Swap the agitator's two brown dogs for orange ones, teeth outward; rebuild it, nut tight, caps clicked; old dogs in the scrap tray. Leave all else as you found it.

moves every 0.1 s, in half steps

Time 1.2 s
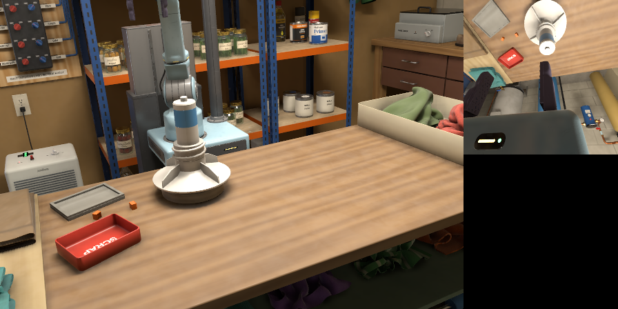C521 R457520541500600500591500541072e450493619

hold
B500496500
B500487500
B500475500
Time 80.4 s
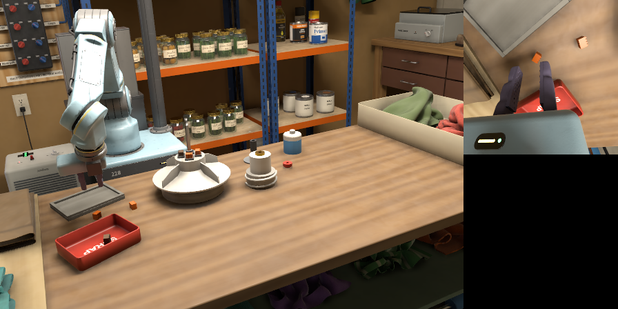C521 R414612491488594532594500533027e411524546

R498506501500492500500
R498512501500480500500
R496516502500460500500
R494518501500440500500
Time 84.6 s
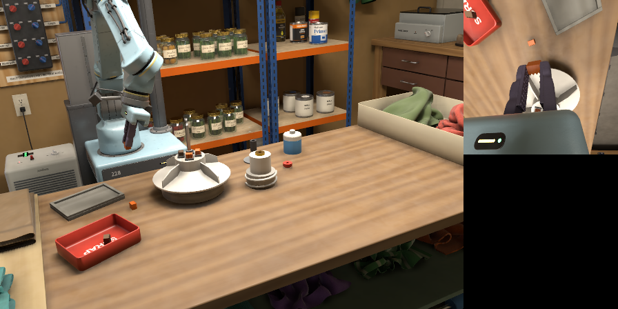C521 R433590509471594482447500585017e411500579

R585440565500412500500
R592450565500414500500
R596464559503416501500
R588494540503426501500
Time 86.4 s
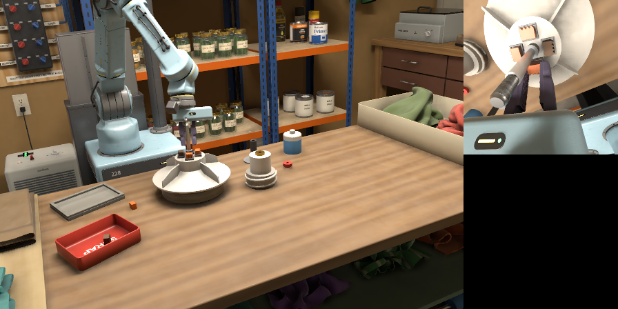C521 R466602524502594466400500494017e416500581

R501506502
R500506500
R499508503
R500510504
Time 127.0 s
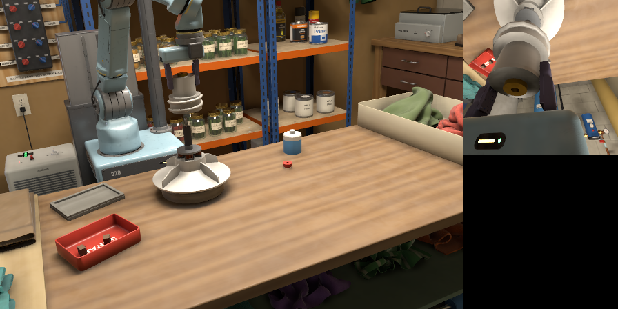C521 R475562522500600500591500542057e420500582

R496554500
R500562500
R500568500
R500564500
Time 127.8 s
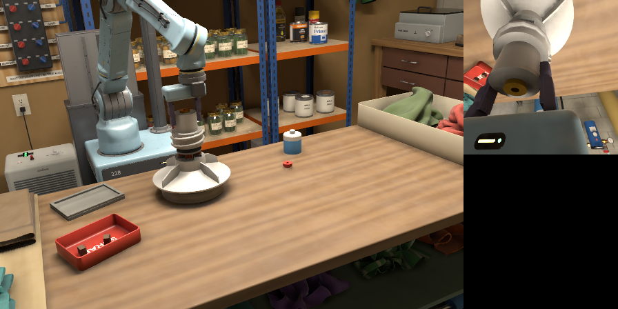C521 R475585522500600500591500542057e422503578

R500504500
hold
hold
hold
R500500500
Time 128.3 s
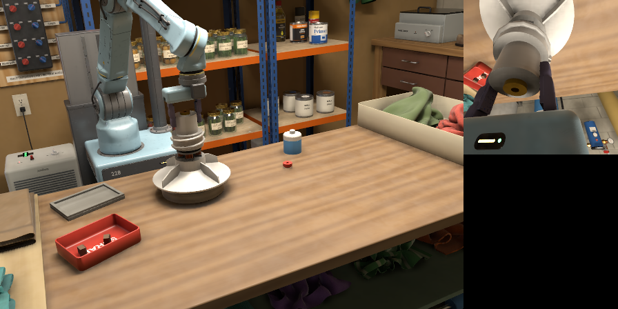C521 R475585522500600500591500542057e422503578

R500504500
R500508500
R500510500
R500510500
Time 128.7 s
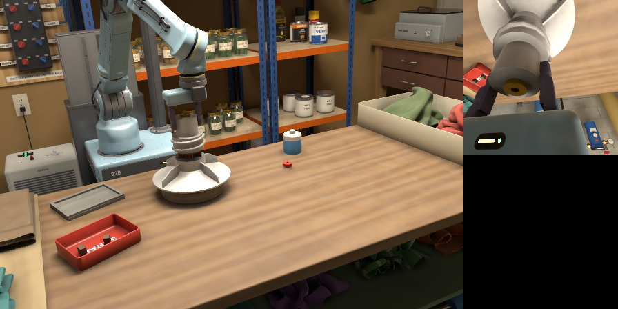C521 R475587522500600500591500542057e422504577

R500510500
R500508500
R500508500
R500508500
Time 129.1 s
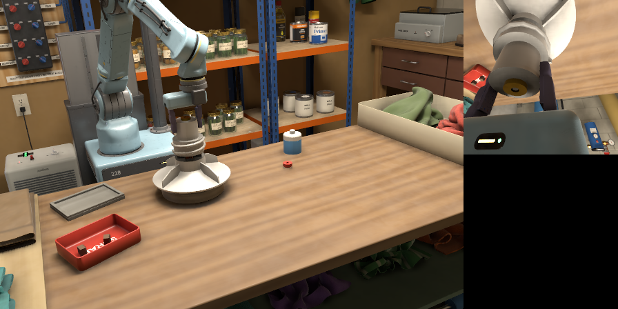C521 R475589522500600500591500542057e423504576

R500508500
R500510500
R500510500
R500508500
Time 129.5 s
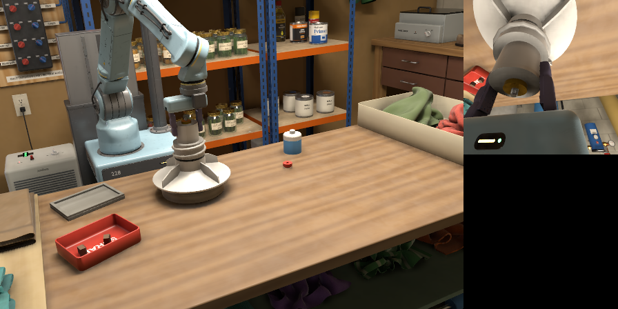C521 R475592522500600500591500542057e423505576

R500508500
R500506500
hold
R500502500
hold
hold
R500500500
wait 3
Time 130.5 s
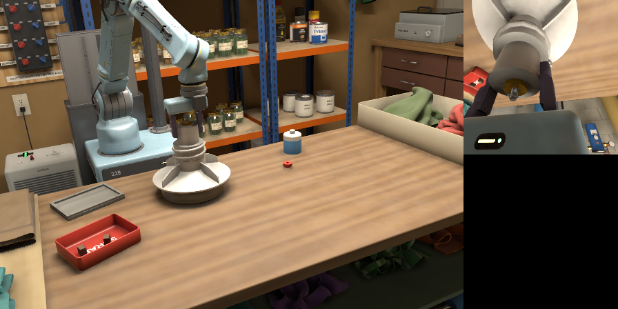C521 R475592522500600500591500542057e424505575

R500500500500500500515
hold
hold
hold
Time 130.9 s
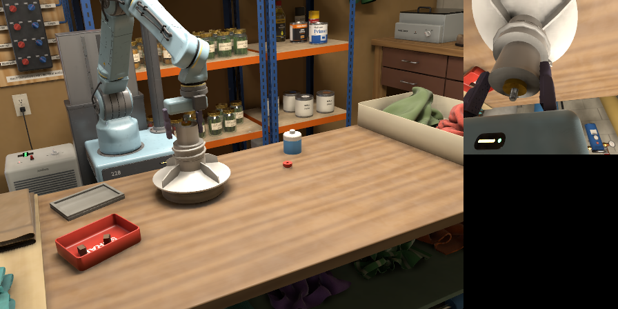C521 R475592522500600500591500542072e424505575

R503496501
R505488502
R506472504
R503446503
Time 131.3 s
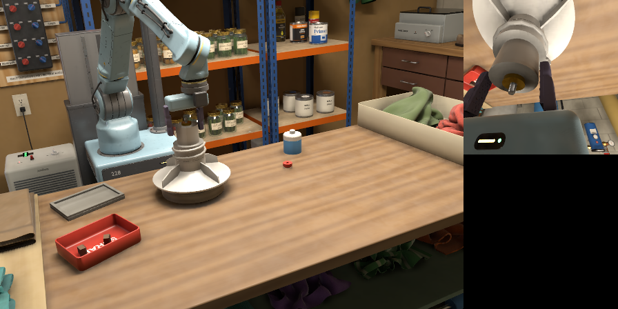C521 R476589523500600500591500542072e423504577

R506428504500498500500
R517430510500496500500
R537452519500488500500
R563486534500472500500
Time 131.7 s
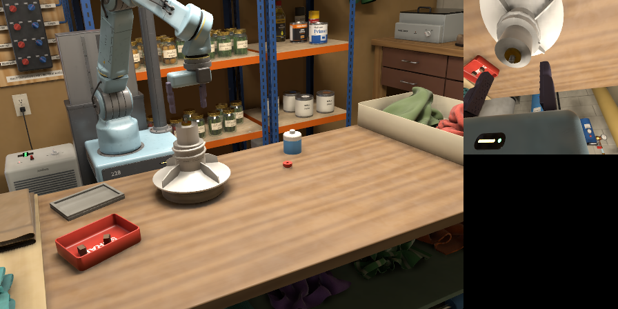C521 R480575525500600500589500546072e423502580

R585516544500458500500
R599542551500448500500
R599558553500442500500
R597566552500440500500
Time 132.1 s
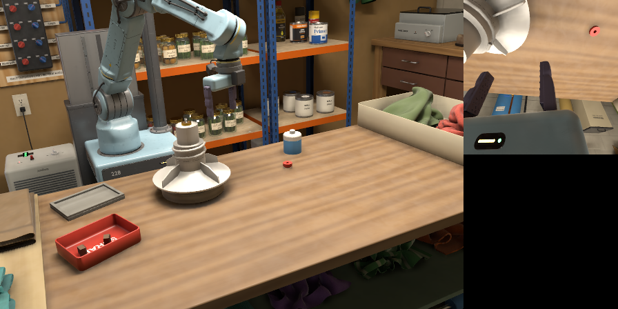C521 R500583536500600500565500576072e434508578

R593570549500442500500
R593576549499440498500
R591582548499440498500
R588586547500440500500
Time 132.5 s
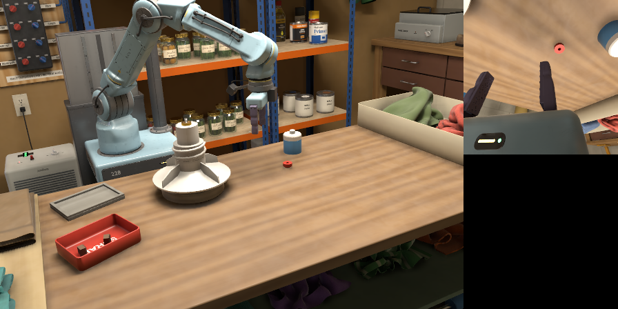C521 R521600547500600500525500597072e449519574

R581588541500446500500
R565590535499458498500
R542580521499474498500
R519558509
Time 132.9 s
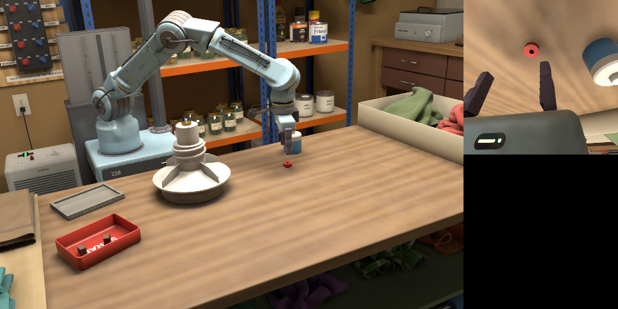C521 R535619554500600500493500600072e462533572

R505534502500498500500
R499516498
hold
hold
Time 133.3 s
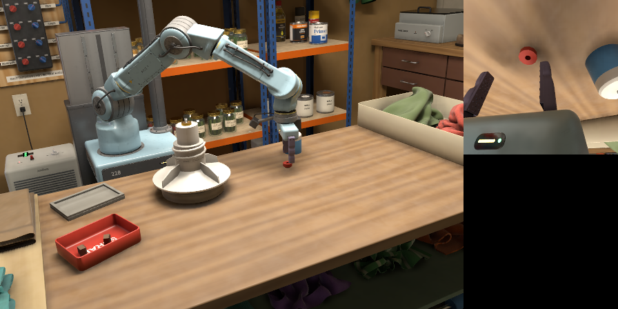C521 R535623554500600500492500600072e464536571

hold
R502504499500506500467
R502512499500514500500
R504524498500518500500
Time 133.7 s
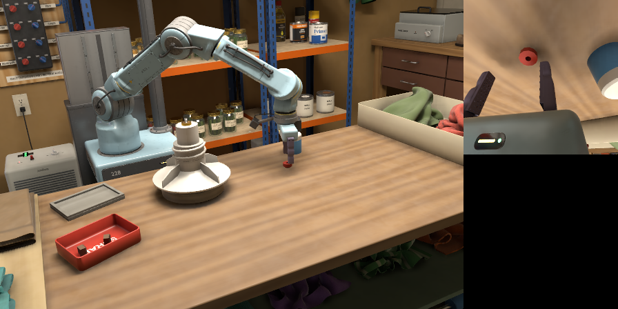C521 R536624554500600500497500600066e464536571

R504532498500518500500
R503532497500512500500
R500524496
R499516494
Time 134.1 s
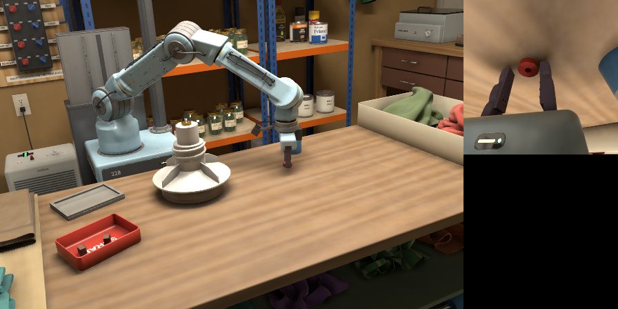C521 R536631554500600500506500600039e466540571

R500510496
hold
R499502498
hold
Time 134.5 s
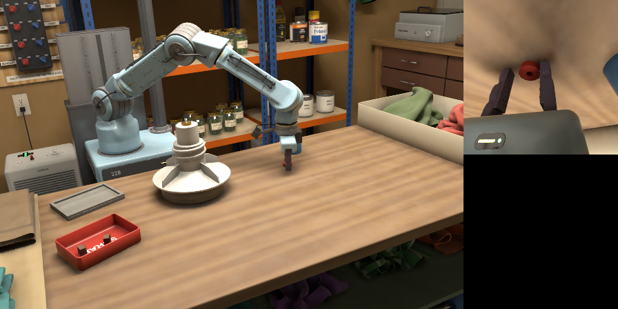C521 R536632553500600500506500600039e467541570

R500500500
R500498500500500500476
hold
R500500500
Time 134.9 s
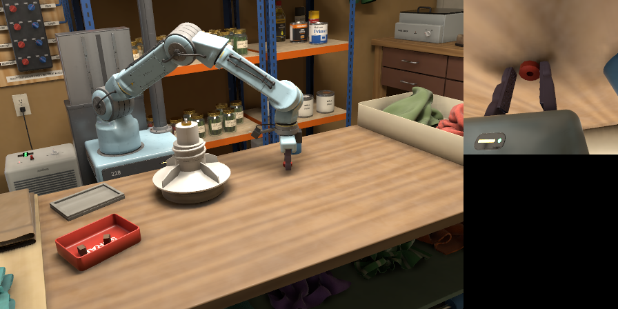C521 R536632553500600500506500600031e466541570

hold
hold
hold
hold
